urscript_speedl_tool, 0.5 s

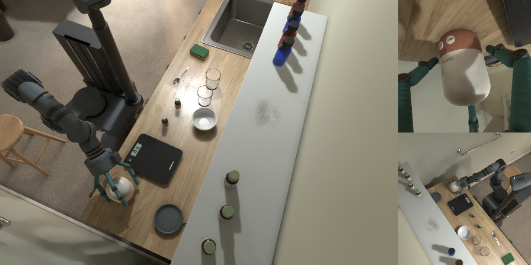R -266 904 132, 41 65 -64, 55 38 74, 128. Camera 959, 3 91 41, 100 -3 0

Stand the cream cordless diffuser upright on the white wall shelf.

speedl(in_tool([-0.001, -0.001, 0.000, 0.00, 0.00, 0.00]), a=5)
rq_move(66)
